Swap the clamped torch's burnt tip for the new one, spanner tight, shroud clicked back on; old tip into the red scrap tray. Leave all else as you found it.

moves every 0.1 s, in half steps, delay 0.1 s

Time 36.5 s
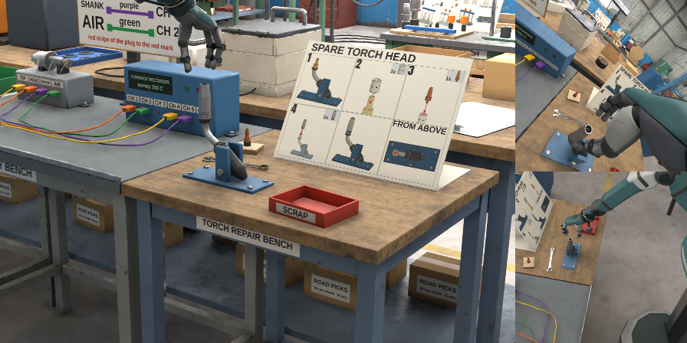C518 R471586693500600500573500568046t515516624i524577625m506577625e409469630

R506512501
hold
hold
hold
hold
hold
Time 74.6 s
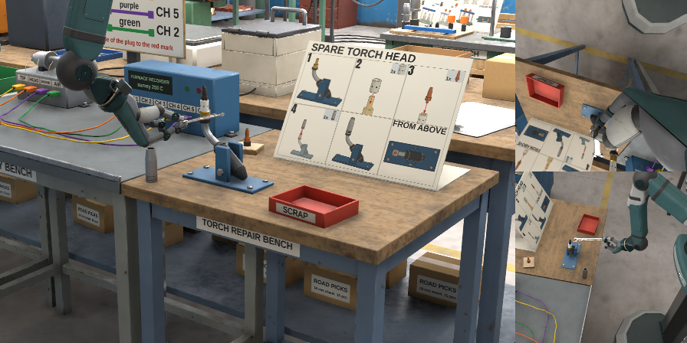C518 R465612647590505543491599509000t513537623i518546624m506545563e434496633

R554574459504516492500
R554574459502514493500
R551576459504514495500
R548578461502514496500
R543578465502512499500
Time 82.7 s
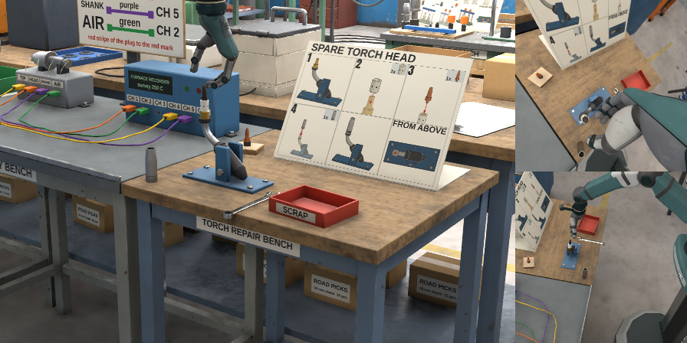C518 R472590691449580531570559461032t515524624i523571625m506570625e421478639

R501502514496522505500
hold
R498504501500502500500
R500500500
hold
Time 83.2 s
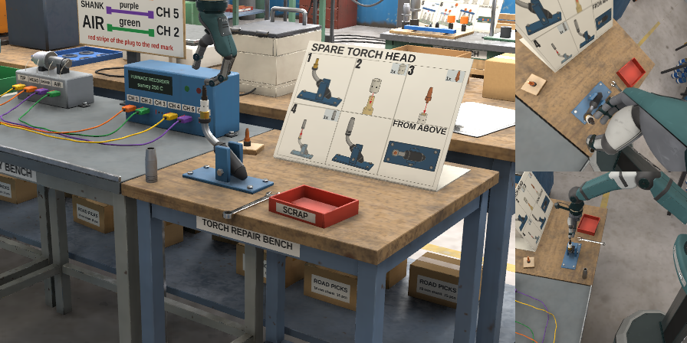C518 R472590694451580535565560454032t515524624i523571625m506570625e421480640

R502502499500506500500
R496510495500544500500
R492518493500584500500
R490522493500604500500
R489524496500608500500
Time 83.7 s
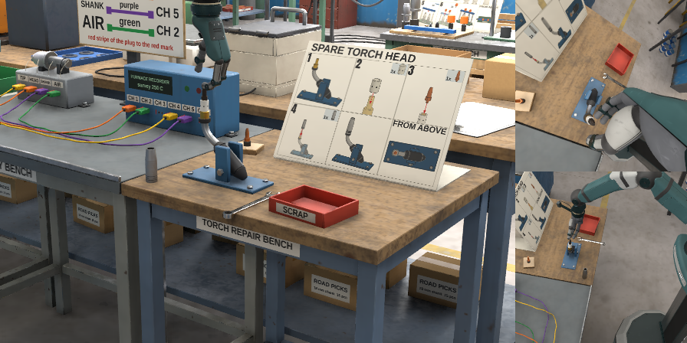C518 R472594693473580554535560428032t515524624i523571625m506570625e420478640

R487526500500610500500
R487526502500610500500
R487524502500610500500
R490524503500602500500
R494516502500566500500
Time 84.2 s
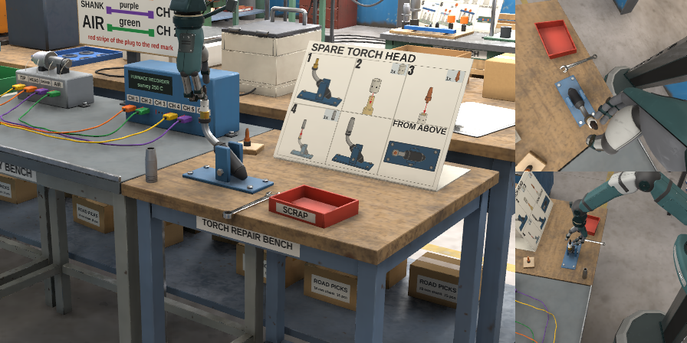C518 R471600694530580553461561430032t515524624i523571625m506570625e417480644

R498506501498526501500
hold
hold
Rt500505500i500495500m500495500
hold
Rt500505500i500495500m500495500
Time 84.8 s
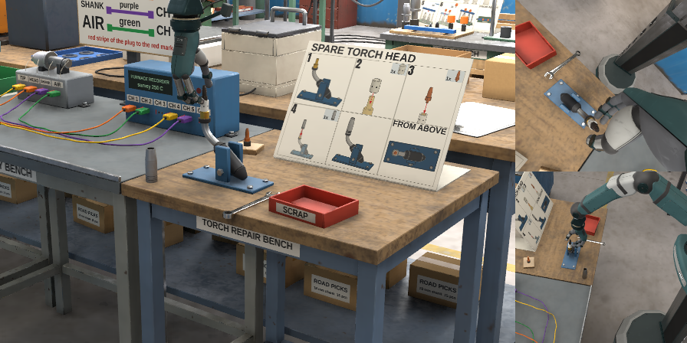C518 R471601694535580549453560435027t515526624i524568626m506568625e417480645

Rt500504500i500495500m500495500
Rt500504500i500495500m500495500
Ri500495500m500495500
Rt500504500i500494500m500495500
Rt500499500i500499500m500495500
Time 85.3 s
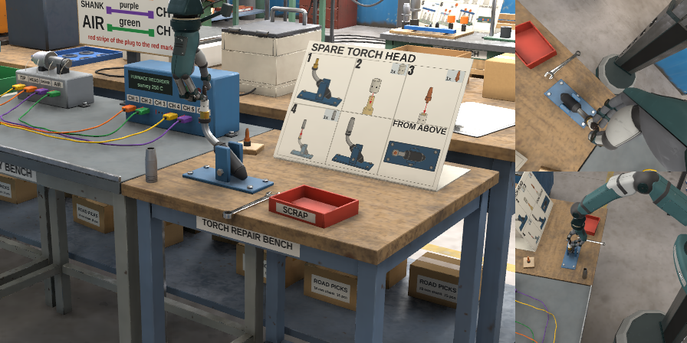C518 R471601694535580549453560435015t515531624i524561626m506560625e417480645

Rm500495500
Rm500495500
Rm500494500
Rt500503499i500498499m500498498
Rt501509498i499495499m499496497
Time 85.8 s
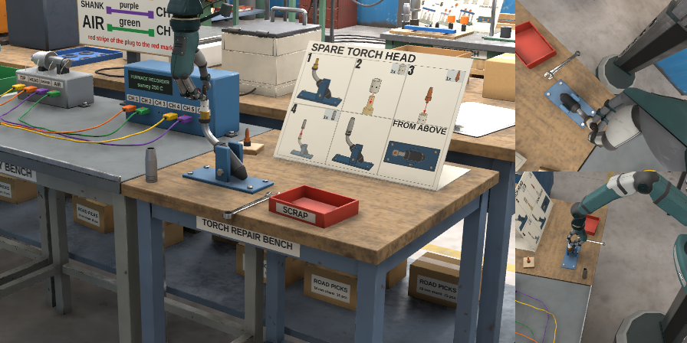C518 R471601693535580549453560435013t515530624i524561626m507555626e417480645

Rt501515496i499492498m499494496
Rt501515495i499491497m499493496
Rm500494497
R502502499500492500500t502508498i499493498m500499500
R502502496500454500500t502506499i499496499m501502502
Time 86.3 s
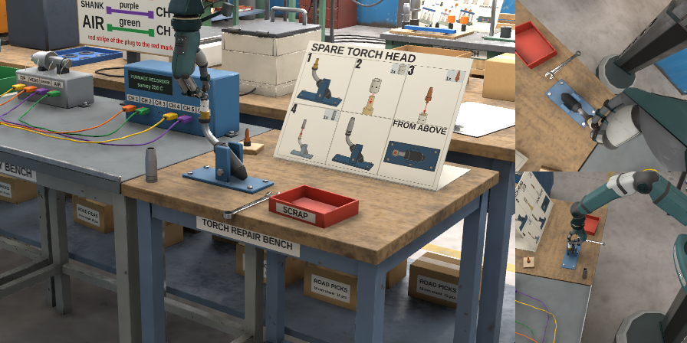C518 R472601694534580549454560434004t514535623i524558625m506549622e418481644

R508500494502410499500t503508498i498496499m500501501
R512502496502386499500t502510497i498495498m500499500
R513502498500380500500t502512496i498494498
R513502500500382500500t502513496i499493498m500498499
R512502503500382500500
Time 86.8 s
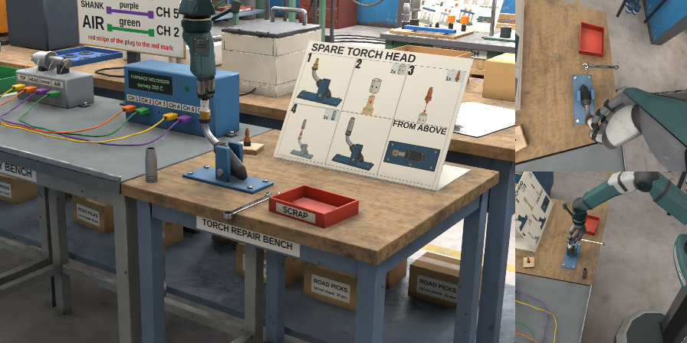C518 R472601693480580557526560424004t515534624i524558625m506549623e421482642

R509502506500382500500t502514496i498491497m500498499
R509502508500382500500m500498499
R507502510502382499500
R504502512502380499500
R501502512500380500500
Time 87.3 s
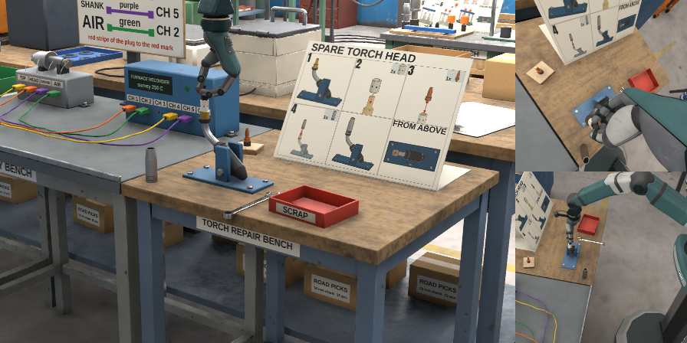C518 R473600694441580510579560486003t515536624i524558626m506548622e425490643

R500502513500382500500
R497502512500382500500
R494502512500382500500
R490502510498382501500
R489502508498382501500
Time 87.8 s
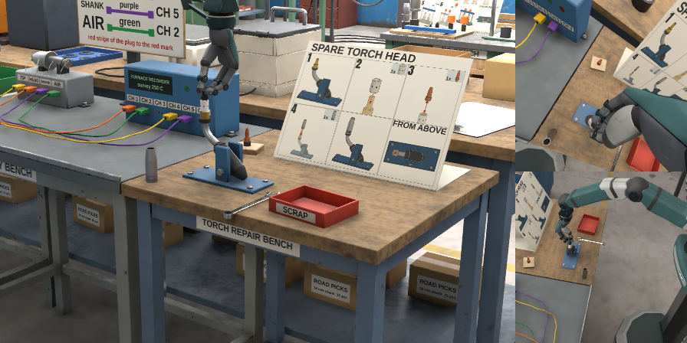C518 R473600695462580454551560562003t515535624i524558626m506548622e424497647

R488502507498382501500
R487502502500382500500
R486502501500382500500
R486502498498382501500
R486502495498382501500
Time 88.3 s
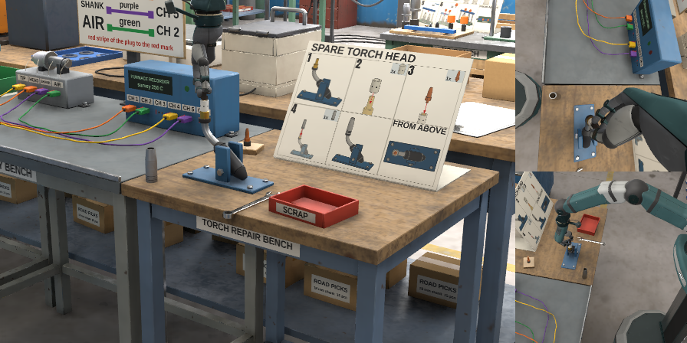C518 R472600695523580444471560574003t514535624i524558625m506548622e420494650

R487502492498380501500
R490502490498382501500m500500501
R492502489498382501500
R493502488500382500500
R498502487500382500500
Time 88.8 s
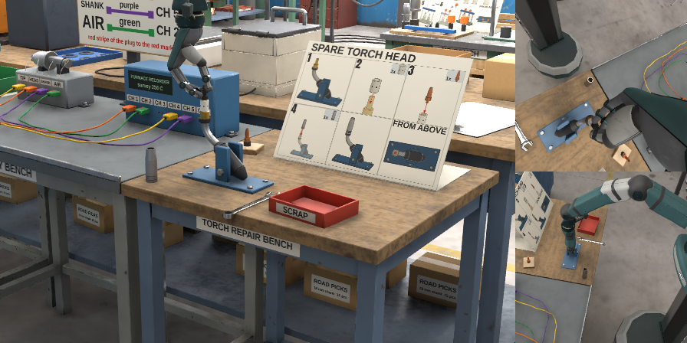C518 R471600695560580493421560510003t515535624i524558625m506547623e416485649

R499502486500382500500
R500502487500390500500
R501502492500428500500
Rt501511497i499494498
Rt500504499i500498499
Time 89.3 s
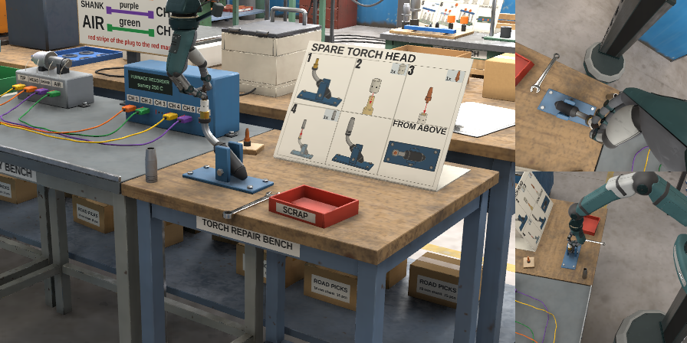C518 R471600694549580535435560454003t515535624i524558625m506547623e416481646

R497502500500500500500t500499500i500501500m500501500
Rt500497500i500504500m500504500
Rt500496499i500506500m500506500
R500500500500502500500t500492500i500510500m500519502
Rt500491500i499507500
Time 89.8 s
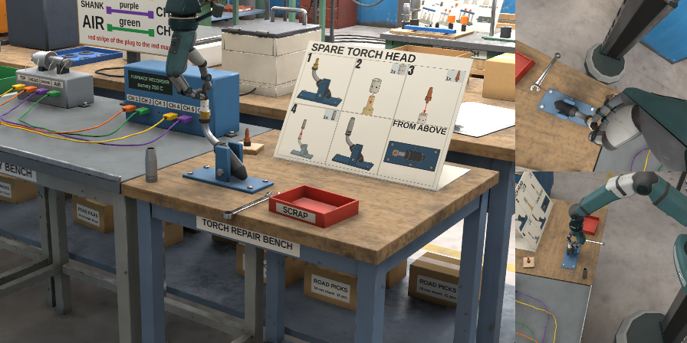C518 R471601694549580535435560453016t515529624i525564625m506556623e416481646

Rt501496500i499503500
Rt501501500m501503501
hold
R500500500500508500500
R498500504500548500500t500501500
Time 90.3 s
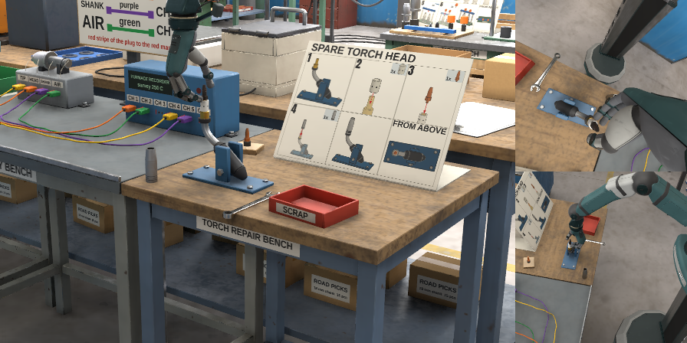C518 R471601694550580534434560455026t515526624i524567625m507566625e416481646

R497500510500590500500
R498500514500612500500
R501502514500618500500
R504500512500620500500
R506500511500618500500
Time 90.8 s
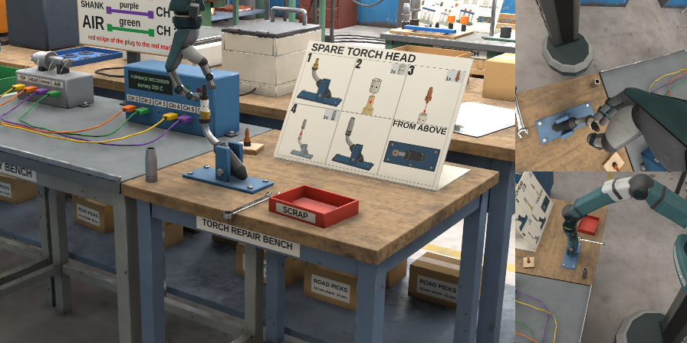C518 R471601695557580480425560527025t515527624i524567625m507566625e417487650

R507500510500618500500
R510500507500618500500
R512500506500620500500
R512500503500618500500
R513500500500618500500
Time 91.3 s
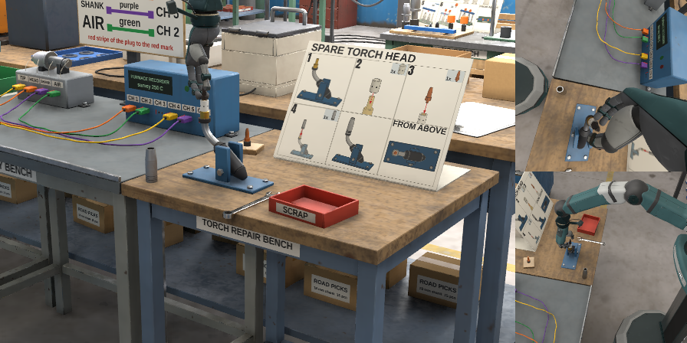C518 R472601695510580440486561578025t515527624i524567625m507566625e421496650

R513500498502618499500
R512502493502618499500
R511500492500618500500
R510500490500620500500
R506500491500618500500
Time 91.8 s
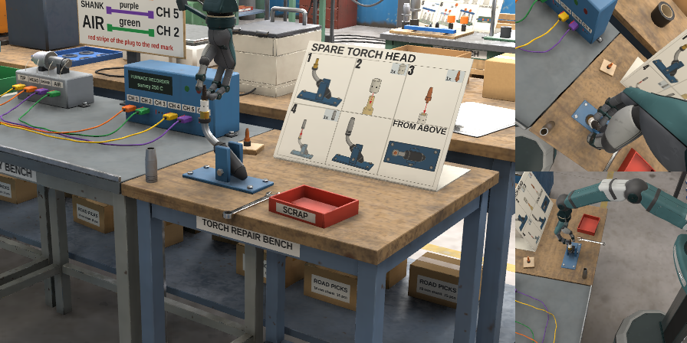C518 R473601694453580462562561550025t515527624i524567625m507566625e425496646

R503500488500618500500
R500498487500618500500
R498500487500618500500
R496500488500618500500
R494500489500618500500
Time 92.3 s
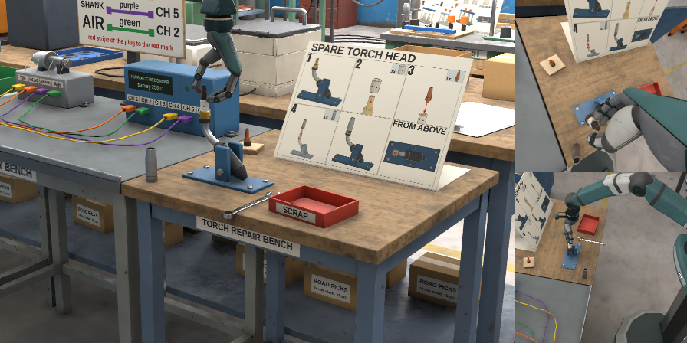C518 R473601694444580522574560470025t515527624i524567625m507566625e424488642

R493500490500620500500
R490500493500618500500
R486498495500618500500
R486500498500618500500
R487500500500618500500t500504500i500496500m500495500
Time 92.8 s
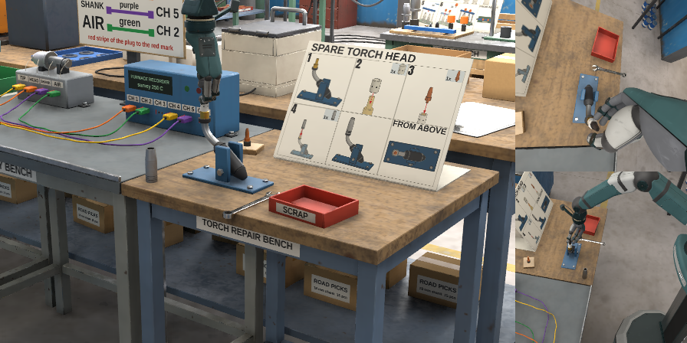C518 R472601693493580560510560421025t515527624i524567625m507566625e420481642

R488500504500618500500
R489500506498610501500t500504500i500496500m500495500
R492500503498572501500t500504500i500496500m500495500
Ri500496500m500495500
R500500500500504500500t500503500i500496500m500495500
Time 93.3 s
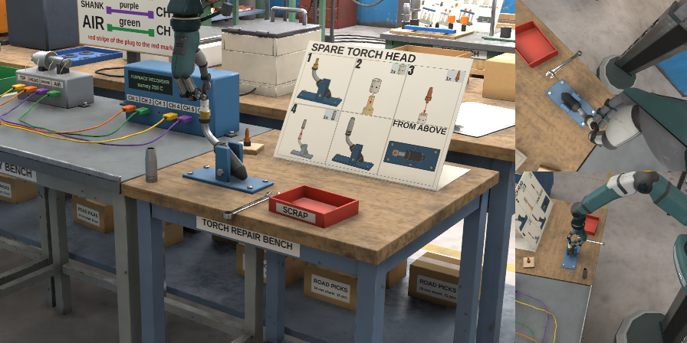C518 R471601694535580549453560435014t515532624i524561625m507560626e417480644

Rt500499500i500496500m500500499
R503500500500492500500i500495500
R506500498500454500500t500504499i500499500m499496499
R512500496500410500500t500508498i499498499m499494499
R515500496500386500500
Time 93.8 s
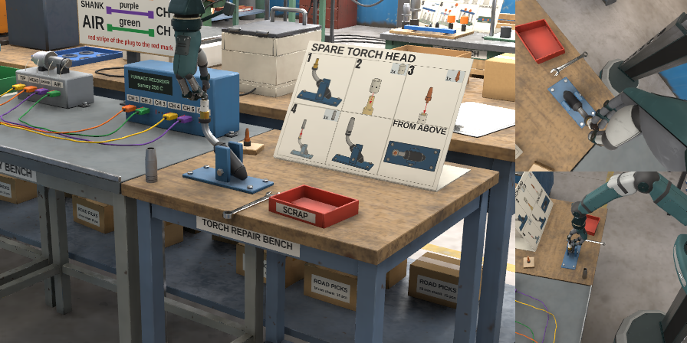C518 R471600693518580557476560424011t515532624i524559626m506557626e418480643

R514502499502382499500t500507498i499496498
R515500504502380499500t500508498
R514500505500382500500t501509498i499495498
R512502509500382500500t501509498i499494498m500498499
R510502510502382499500t501510498i499493498
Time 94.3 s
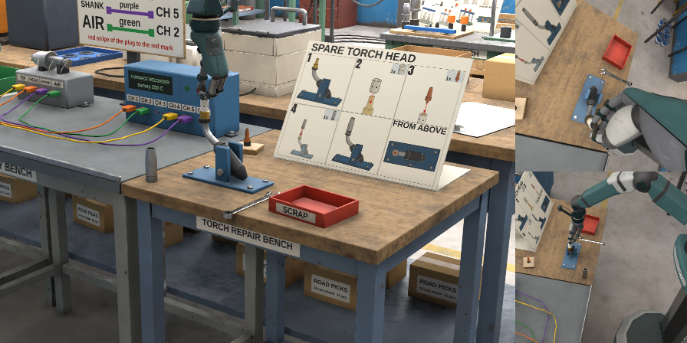C518 R472600693458580543554560442008t515534624i524559625m506554624e423485642

R507502512502380499500t502511497i499492498m500497499
R504502512502382499500m500496498
R501502512500382500500t503513496i498491497m500496498
R498502514500382500500t503514496i498490497m500496499
R495504514500382500500t503515495m500498499
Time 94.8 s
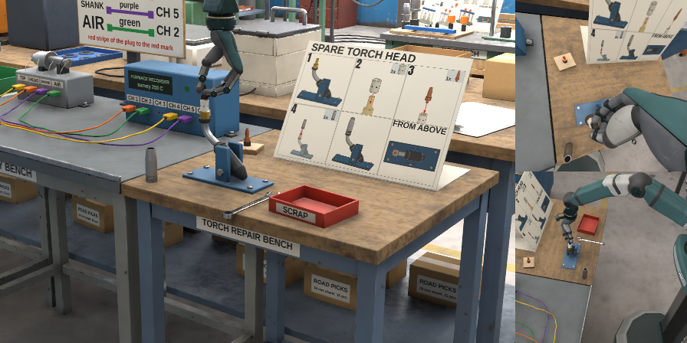C518 R473600694442580485577560520004t514535624i524558625m506549623e425493644

R491502512500382500500t504515495m500499500
R490502510500380500500
R489504508498380501500
R486504505498382501500
R485504504498382501500
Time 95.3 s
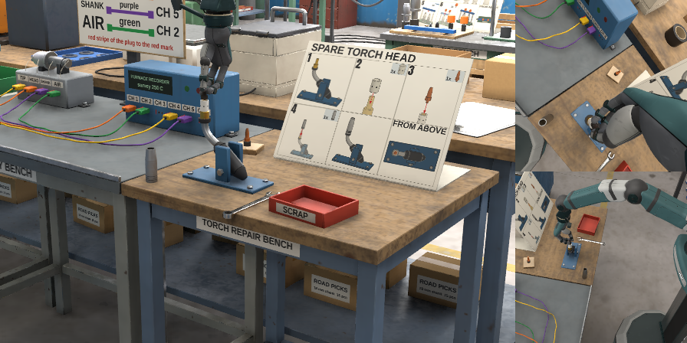C518 R473600695485580442520560578003t513536624i525558626m506549623e423497649

R486504501498382501500
R483504498498382501500
R485502494498382501500t506515495i497490496m500501500
R487504492498380501500
R489504488498380501500
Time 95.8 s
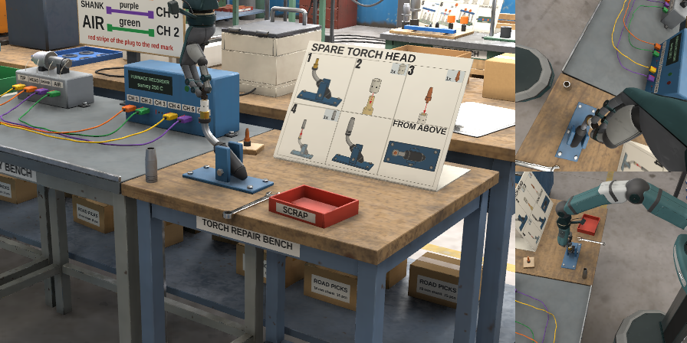C518 R472600695544580459442560555003t513536624i525557626m506549622e418491650

R490502487500382500500
R495502486500382500500
R496502485500382500500
R499502486498382501500
R502502486498390501500
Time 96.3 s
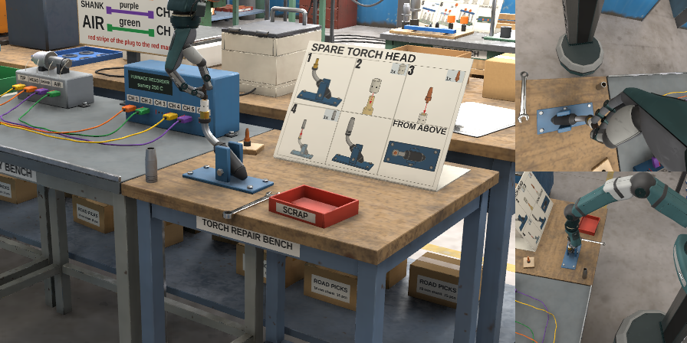C518 R471600694557580518424560476003t514535624i525558625m506549622e416482647

R501502492500430500500
R499504496500472500500t505511497i498492497
Rt502504499i499497499
Rt500499500i500501500m500501500
R499502498t500497500i500504500m500504500
Rt500496499i500506500m500506500
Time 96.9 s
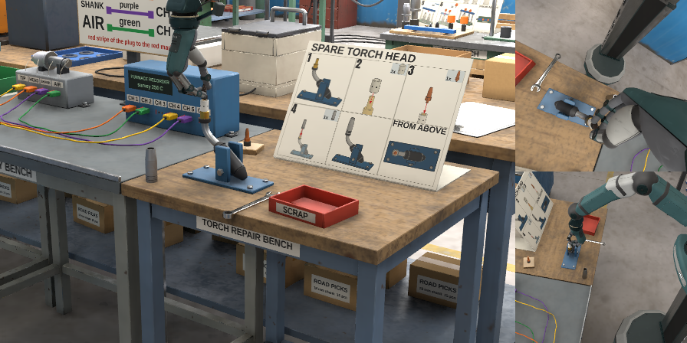C518 R471600694548580535435560453006t514533624i525558625m506550622e416481646

Rt501492500i500510500m500514502
Ri499507500m500513502
Rt501497500i499504500m501511502
Rm501506502
Rt501501500i500499500m500502501
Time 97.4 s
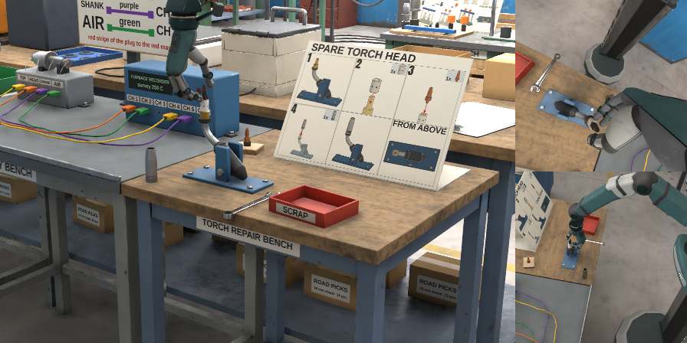C518 R471600694549580535435560453026t514526624i524567625m506566624e416481646

R498500501502508499500
R498500504500548500500
R497500510500590500500
R498500514500612500500
R501500514500618500500
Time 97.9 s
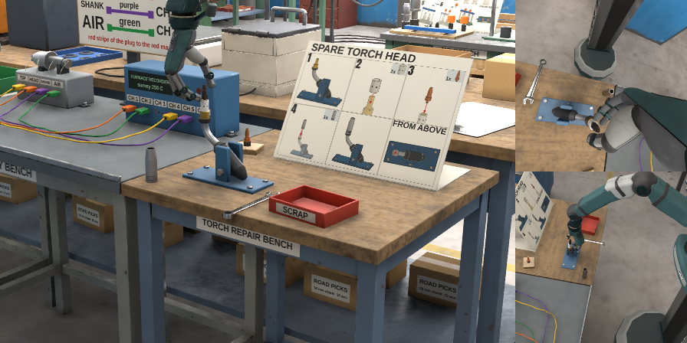C518 R471600694559580512422560485025t515526624i524566625m506567625e416484648

R504500512500620500500
R506502511500618500500
R507502510500618500500
R512500509500618500500
R512500506500618500500
